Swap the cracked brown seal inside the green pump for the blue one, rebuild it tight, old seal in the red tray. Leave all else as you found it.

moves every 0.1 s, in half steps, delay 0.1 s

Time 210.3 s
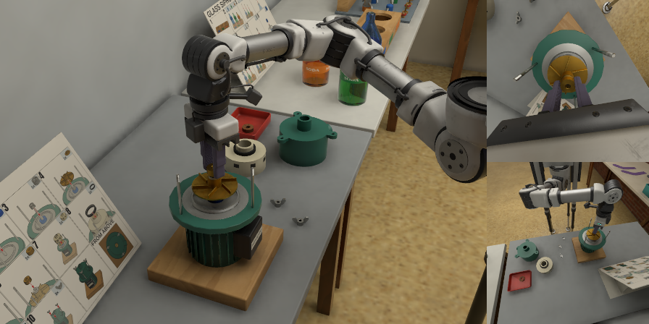C535 R483651463501600500555499417026e547612523

R500500500500604500500
R500500500500608500500
R500500500500608500500
R500500500501608502500e514462495
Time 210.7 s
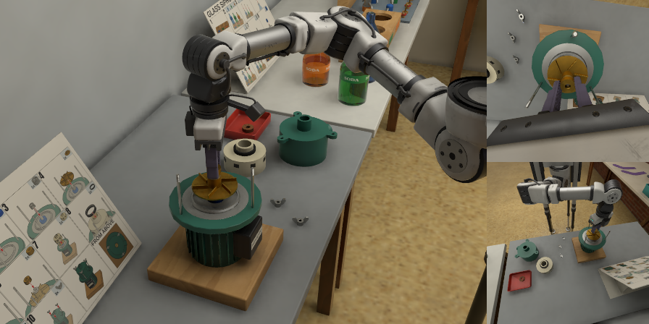C535 R483651463501600499483499401026e549607523

R500500500501608502500
R500500500500606500500e508480497
R500500500500606500500e502496499
R500500500500608500500e502494499
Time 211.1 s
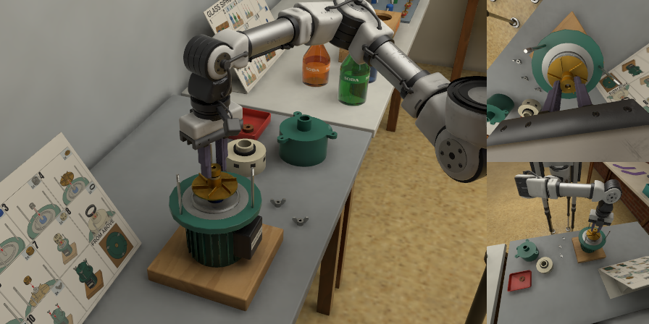C535 R483651463500600499418499443026e551601522

R500500500500608500500e500502500
R500500500501608502500
R500500500501608502500e498506501
R500500500501608502500
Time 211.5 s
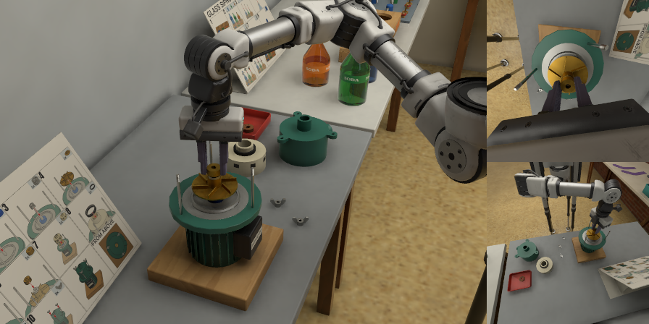C535 R483651463499600500402499519026e552600522

R500500500498608501500e498504501
R500500500500608503500e498504501
R500500500501606502500e500498500
R500500500501606502500e497502500
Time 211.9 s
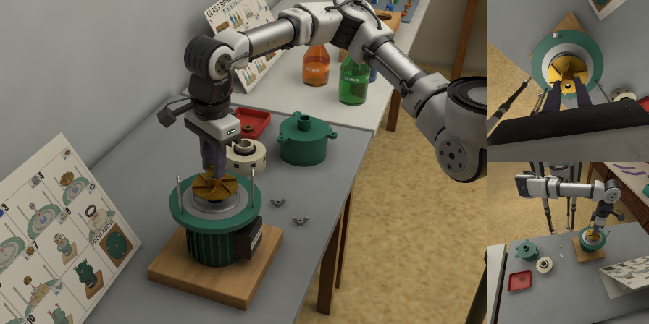C535 R483651463499600500445500583026e551601522

R500500500501608502500
R500500500501608502500e500496497
R500500500501608502500e499500498
R500500500500608500500e499498498
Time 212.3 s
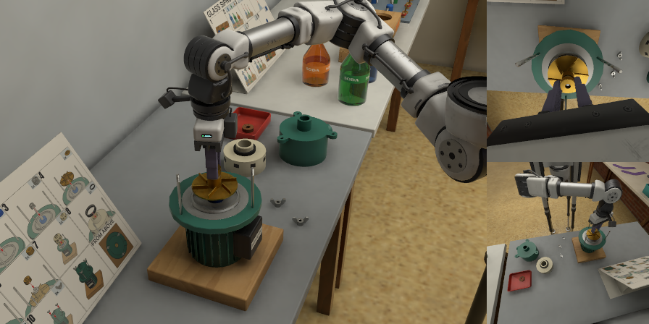C535 R483651463500600500520500598026e551600522

R500500500500608500500e497502500
R500500500500608500500e500494497
R500500500500608500500e497506500
R500500500500608500500e497502500
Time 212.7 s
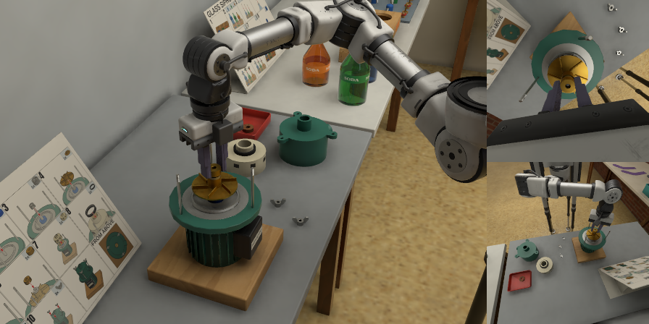C535 R483651463500600500584499554026e551600521

R500500500500606500500
R500500500500606500500e502496499
R500500500500608500500e500502500
R500500500500602500500
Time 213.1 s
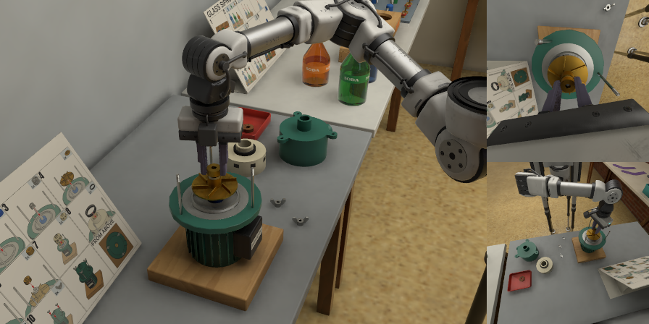C535 R483651463501600500598499478026e551599521

R500500500500564500500
R500500500500524500500
hold
hold
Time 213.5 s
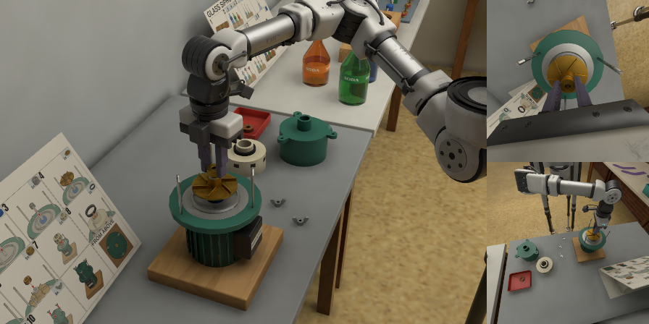C535 R483651463501600500582499443026e552597521

R500500500500498500510
hold
R500500500500500500500
hold
hold
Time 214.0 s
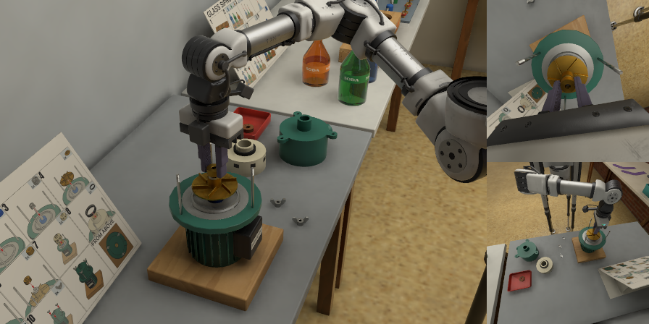C535 R483651463501600500582499443027e552597521

hold
R500500500500492500500
R500500500500452500500
R500500500500410500500e489532508
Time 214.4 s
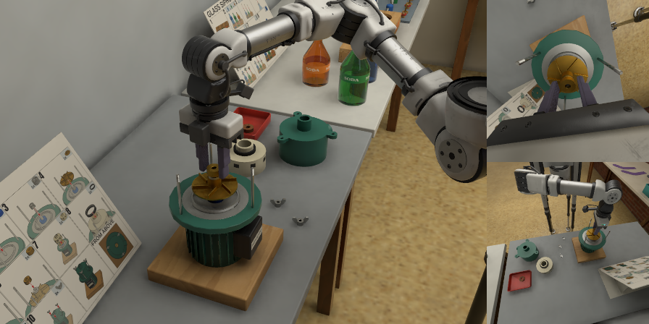C535 R483651463501600500583499445036e552597521

R500500500500390500500
R500500500500386500500
R500500500502386499500e489534506
R500500500502386499500
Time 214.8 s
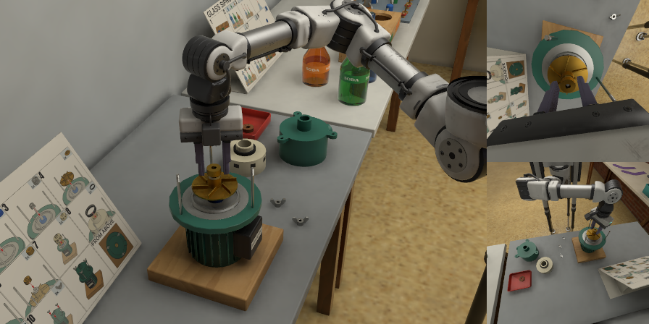C535 R483651463501600500599499515036e550604522

R497500500500386500500
R500500500500386500500e497514502
R500500500500386500500e501502502
R500500500500384500500
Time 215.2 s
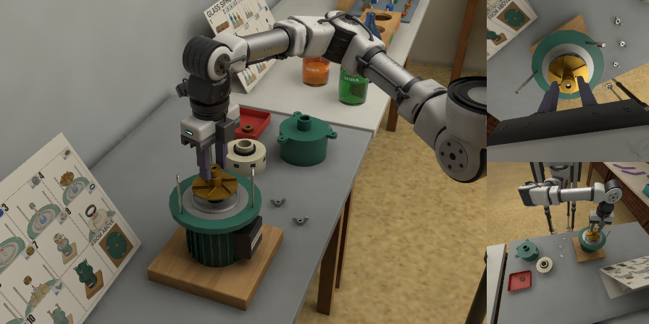C535 R483651463500600501554499584036e548609523

R500500500500384500500e504498502
R500500500500386500500
R500500500500386500500
R500500500500384500500e503496500
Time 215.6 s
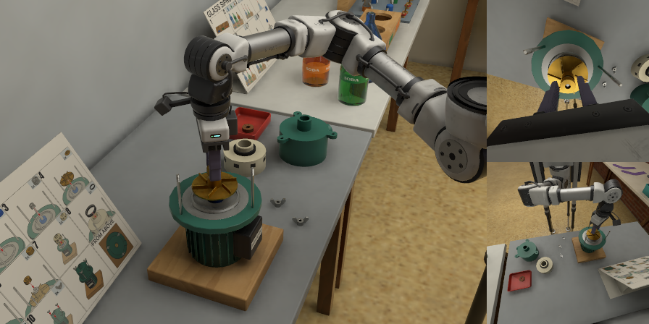C535 R483651463499600501473499596036e548610523

R500502500500386500500
R500498500500386500500e498506501
R500500500502384499500e502492499
R500502500502386499500
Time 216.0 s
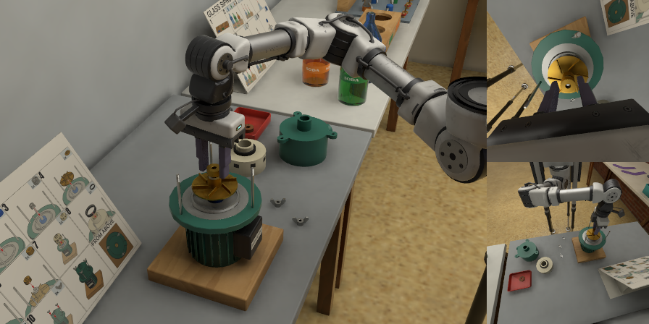C535 R483651463499600500410499543036e548611524

R502500499500386500500e498508501
R500500500499384498500e500500500
R498500501500384500500
R500500500500386500500e502494499
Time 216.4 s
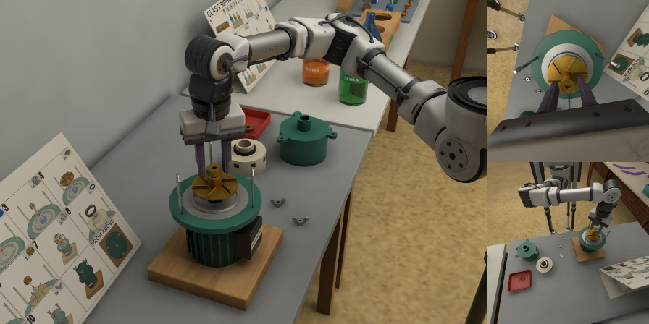C535 R483651463499600499408499461036e548611524

R500500500500386500500e502492499
R500500500502386499500
R500500500502386499500e499496498
R500500500500386500500e500492497
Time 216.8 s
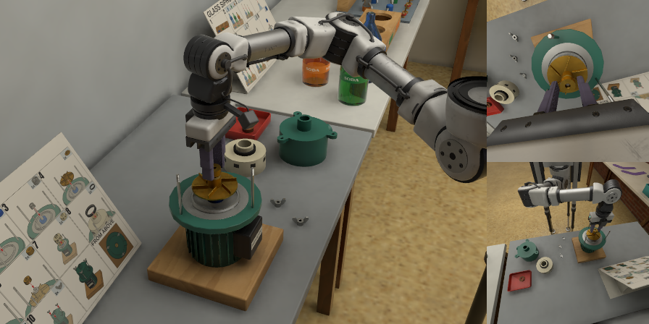C535 R483651463500600499479499402036e548610523

R500498500500384500500
R500500500500392500464
R500502500502432499500
hold
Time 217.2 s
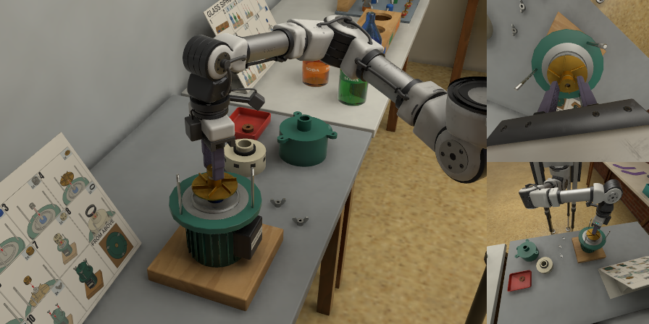C535 R483651463501600499549499413036e547613523

R500498500500496500500
R500498500500508500500
R500500500500548500500
R500500500500590500500
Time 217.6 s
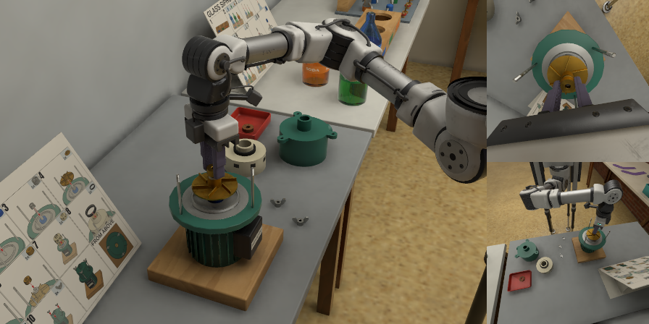C535 R483651463501600500556499417026e547613523

R500500500500610500500
R500500500498614501500
R500500500500614500500
R500500500500614500500e515462496
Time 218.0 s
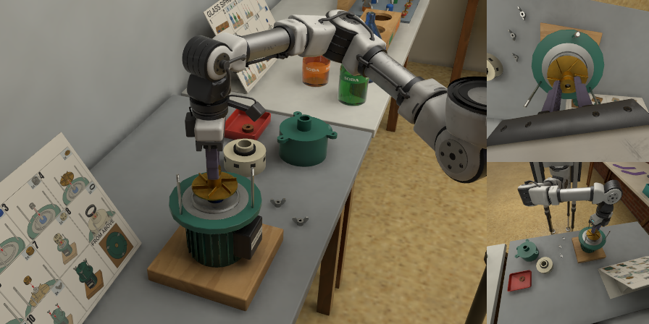C535 R483651463501600499486499401026e549608523

R500500500501614502500
R500500500501616502500
R500500500501616502500e504492499
R500500500498614501500
